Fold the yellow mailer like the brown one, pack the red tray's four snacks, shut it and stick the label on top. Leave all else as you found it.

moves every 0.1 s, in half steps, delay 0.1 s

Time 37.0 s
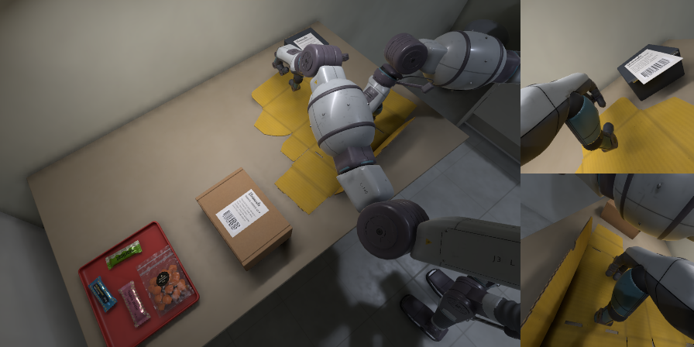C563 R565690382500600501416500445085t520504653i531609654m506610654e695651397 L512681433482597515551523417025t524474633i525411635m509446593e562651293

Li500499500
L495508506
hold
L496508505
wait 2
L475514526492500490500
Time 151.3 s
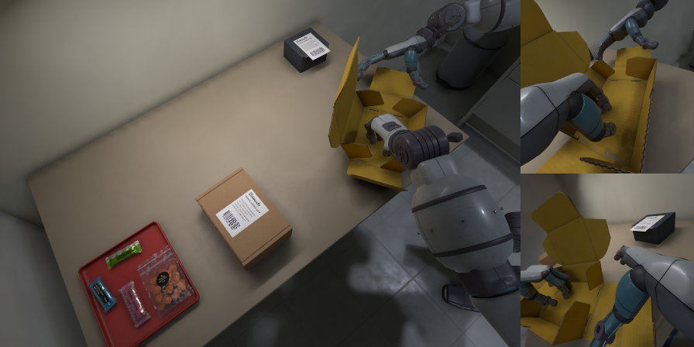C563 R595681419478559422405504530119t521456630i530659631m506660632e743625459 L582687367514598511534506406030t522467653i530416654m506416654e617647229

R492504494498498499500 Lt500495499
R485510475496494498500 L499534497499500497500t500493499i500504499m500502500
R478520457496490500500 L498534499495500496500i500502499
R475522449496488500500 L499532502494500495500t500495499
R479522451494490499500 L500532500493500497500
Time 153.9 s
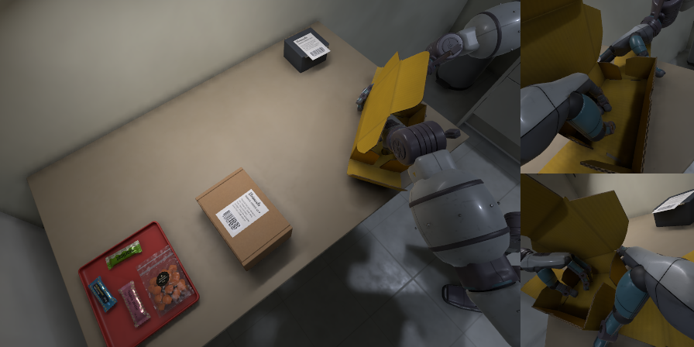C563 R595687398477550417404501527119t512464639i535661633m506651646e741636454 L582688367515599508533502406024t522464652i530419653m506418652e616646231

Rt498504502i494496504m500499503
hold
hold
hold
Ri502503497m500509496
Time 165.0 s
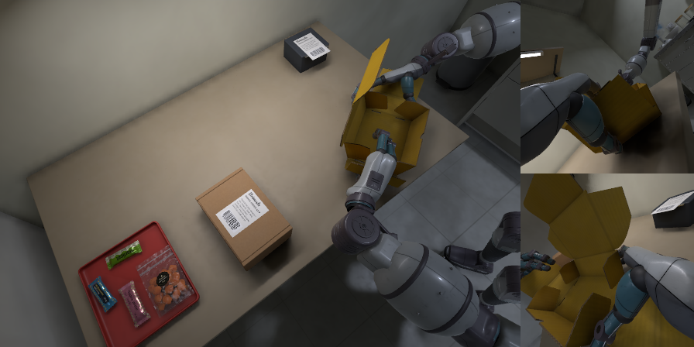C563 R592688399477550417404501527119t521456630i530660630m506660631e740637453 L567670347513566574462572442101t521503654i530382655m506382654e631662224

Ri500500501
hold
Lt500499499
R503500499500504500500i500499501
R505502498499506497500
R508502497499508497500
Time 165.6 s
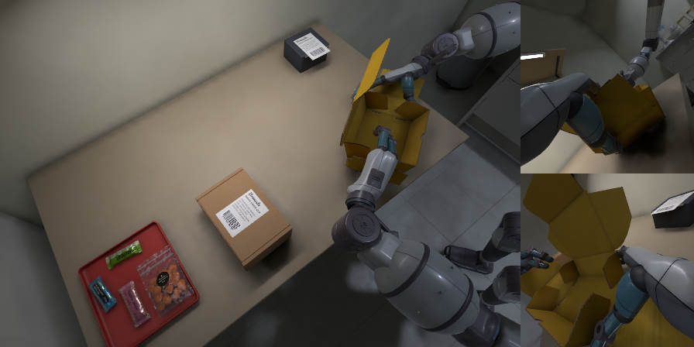C563 R592688399476550417404501528119t521456630i530660631m506660631e740637453 L566670347513566574462572442100t522503653i530382655m506382654e631662224

R506502496499510497500
R506502496499510497500i500500499
R507502499500508496500 Lt500499501
R505502498499504497500
hold
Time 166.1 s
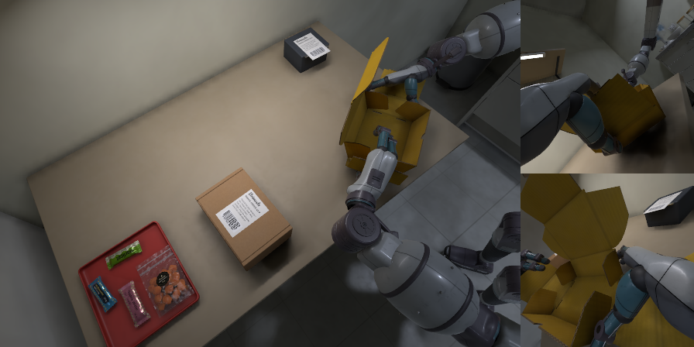C563 R594688398471550419407504536119t521456630i530660630m506660631e742631456 L566670347513566574462572442100t522503653i530382655m506382654e631662224

hold
hold
R503498499500502500500t501502501i500498502m500498502 L502492501505504498500
R505496498t501506505i500495506m500495506 L501486503511506496500t499500500
R507496499500502500500t501508509i500492509m500492509 L502484505513508495500
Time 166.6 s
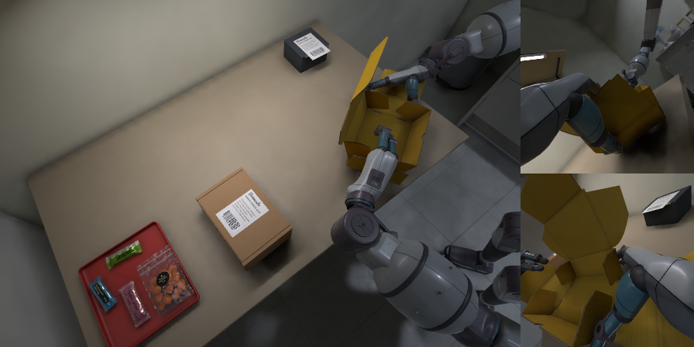C563 R595688398470550419407504537119t521458632i530658632m506658633e742631457 L567668347515563576462575446101t521503653i530382655m506382654e631662225

R508496497t501511510i500501499m500490509 L501486507514508493500e496502523
R506498496500502500500t500512509m500489509 L501488507513506495500t500499500e495500520
R505498498t500511507 L500490504511504496500
Rm500494504 L503492503508504497500t501498500
R502498501m500495503 L502496505508502497500
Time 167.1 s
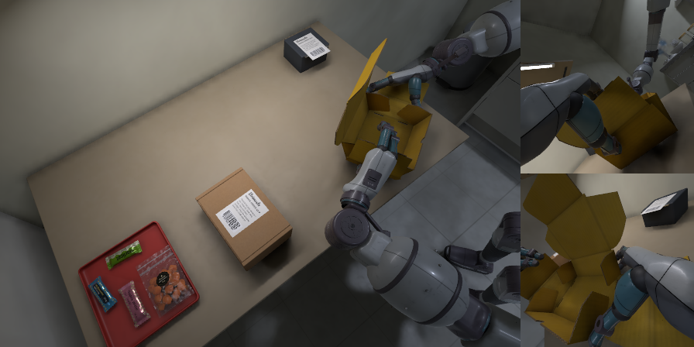C563 R596687398469550419407504537119t521471643i530659631m506645646e743629457 L567665349522554581462581456102t520504653i530382655m506382654e631663230

R501498503500502500500t501501502i500498501m500498500 L500496504508502497500t501497501
R500498504t501498497i500495503m500498500 L501496503506502496500
Rt501503500i500493504m500497500 L501494503506502496500t502497501
R499496502t501508503i500491506m500494502 L502494505506502496500
Rt501510504i500491506m500493503 L502496505506502496500
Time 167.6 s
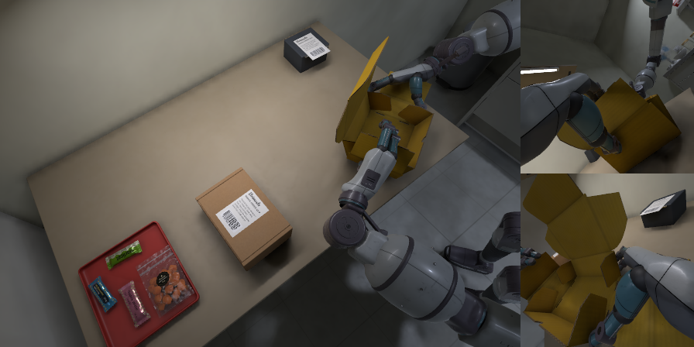C563 R596687399469550419408504538119t520472643i530654634m506641646e744628458 L567664350524549584464585461101t521503653i530382655m506382654e631664232

L500496504505500498500
Rt501505502 L501498503505500498500
Rt500504501i500497502m500498501
Rt500504502i500497503m500498502
Rt501504501i500497503m500501500 Lt500498500
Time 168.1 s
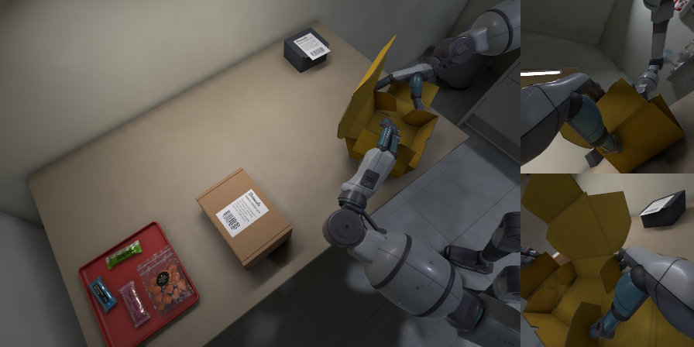C563 R596686399469550419408504538119t521482647i529645640m506634650e744628458 L568663350526546585465587464100t522502654i530382655m506382654e632665234

Rt501505501i500497503
Rt500505502i500496503m500501499 L499504497497502503500
Rt500503501m500495503 L496514494486508507500t500499500
Rm500494504 L493524490474512513500
Rt500499500 L492532490469510515500
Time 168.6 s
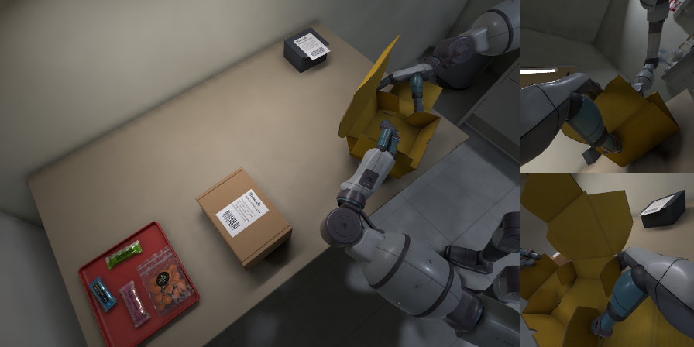C563 R596686399469550419408504538119t521489650i529640644m506631652e744628458 L567666349527555579459581458099t522502653i530382655m506382654e628661234

R503500508t500496499i501501500m500501500 L492540488472506514500t499500500
R513492530t500494498i501502500m500509495 L495548482480502511500e489484482
R522480552t500489497i501503501m500510496 L495546472486498507500e499492473
R529460566t500490497i500499503m500508497 L498526451486496502500t500501500e504492453
R533452563m500504499 L500502443480498500500
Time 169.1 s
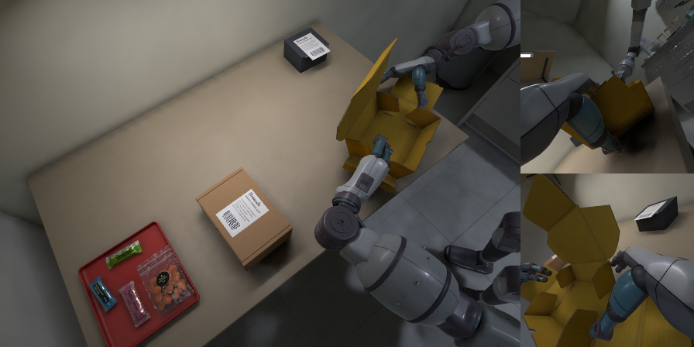C563 R600682408469550419408504538119t521478647i530643646m506639649e750625459 L565677342523570568453569445100t521502653i530382655m506382654e626657227

R522466539 L500492462
Ri500499500
L500504500
L497502501
hold
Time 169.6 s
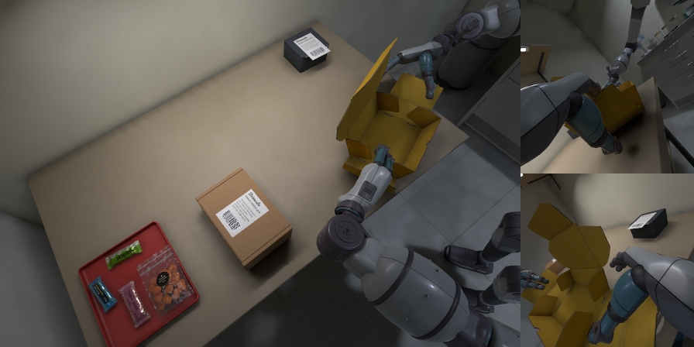C563 R603678413469550419408504538119t521475646i530640647m506641648e754622460 L565676337523574563453566441100t521503653i530382655m506382654e625655223

hold
R519474526499502502500 L489446480464498501500
R532454550498504504500 L477398463431494502500
R528458544 L479374464437494509500
L497410479460498510500e454420477
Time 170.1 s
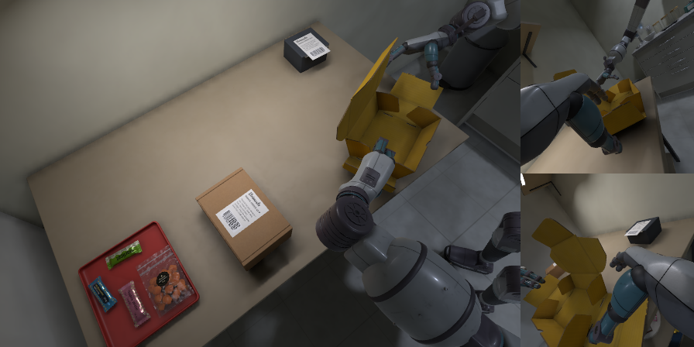C563 R607672419466549420408503540119t521475646i530640647m506641648e758619461 L562663331520589540454545423100t521503653i530382655m506382654e618645218

R500502500500500500500 L496444489481500509500
L493466492491500505500
L497488497
R500498500 L500494500498500499500
hold
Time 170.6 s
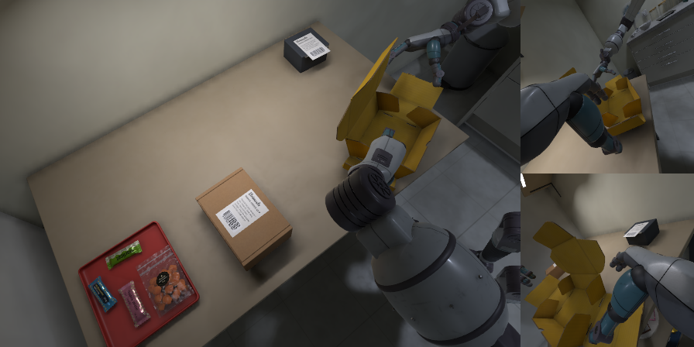C563 R607671420466549420408503540119t521475646i530640647m506641648e760618461 L561653328515595527453531418100t521503653i530382655m506382654e611633215

hold
L500500500
hold
hold
R499500502 B500501499
R498500505 L501500503 B499503498
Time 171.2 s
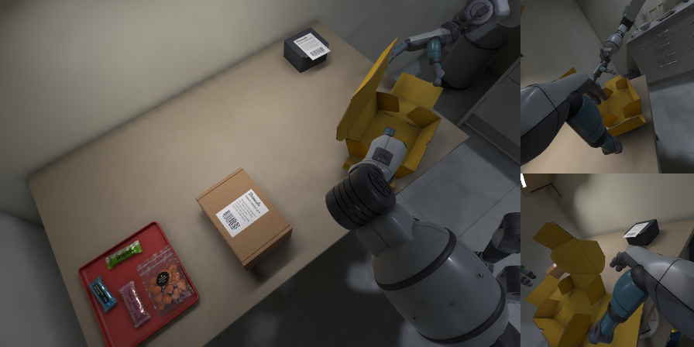C563 R607671420466549420408503540119t521475646i530640647m506641648e760618461 L562653328516595527453531417100t521503653i530382655m506382654e611633215

R497500507 L500500504 B499505498
R497500507500498500500 L499500506 B499507497
R495500506 L499500506502498501500 B499509497
R493500510500498500500 L500500509 B498510496
R492498512500498500500 L500500509500498500500 B497511495
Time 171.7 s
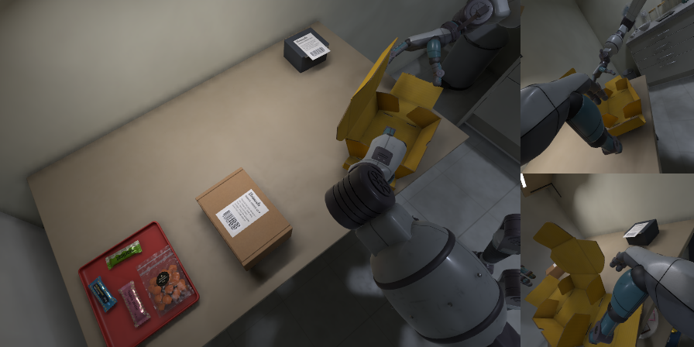C563 R607672420466549420408503540119t521475646i530640647m506641648e760620457 L561653328515595527452531418100t521503653i530382655m506382654e610633214

R493498515 L499498511500498500500 B497512494
R493500516500498500500 L501500512500496500500 B497513494
R490502517500496500500 L501500512 B497514493
R490502517 L499502513500498500500 B497516493
R490500517500498500500 L498500514500498500500 B497516493
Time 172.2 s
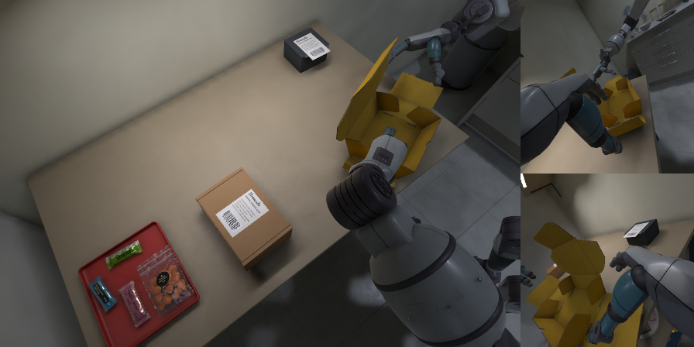C563 R607672420467549420408503540119t521475646i530640647m506641648e761622448 L562653329516595527452531418100t521503653i530382655m506382654e607634212

R489498519502498501500 L500500513500496500500 B497517493
R491500520500496500500 L500500513500496500500 B497517492
R491500520500496500500 L500500513500496500500 B497517492
R489500519 L500500513 B497516492
R489500519500498500500 L501500516500498500500 B496516493
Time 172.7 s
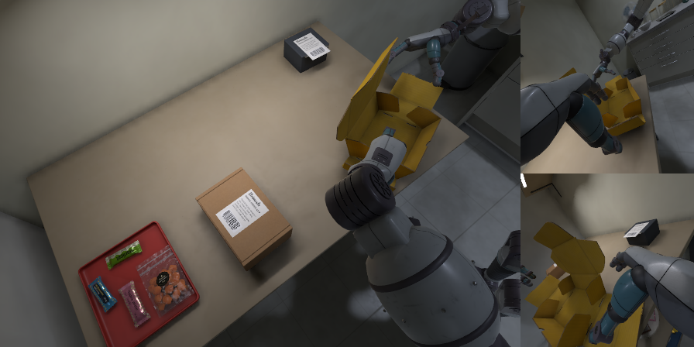C563 R607671420467549420408503540119t521475646i530640647m506641648e760625440 L561653328516595527453531418100t521503653i530382655m506382654e604634209

R489500519500498500500e484502501 L500500515500496500500 B496516493
R492500518500496500500 L500500513 B497516493
R492498518 L501500512 B497515493
R491502516500498500500 L499500513502498501500 B497514494
R491500516 L499500511 B497513494
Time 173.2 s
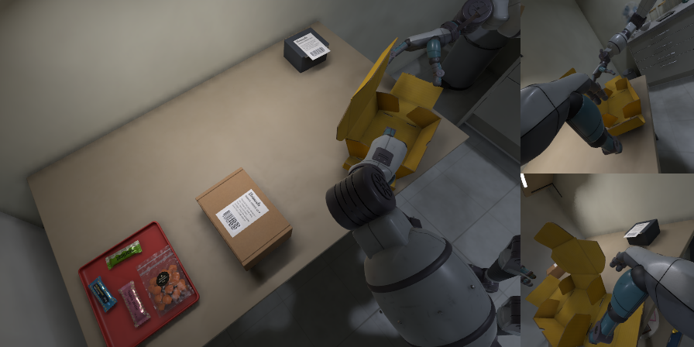C563 R607671420467549420408503540119t521475646i530640647m506641648e759627429 L562653328516595527452531418100t521503653i530382655m506382654e600634206

R494500513500498500500 L500498509500496500500 B498512495
R495500511 L500500509 B498510495
R493500510500498500500 L499500508 B498508496
R495502511 L500502509 B499507497
R497500507 B499506498
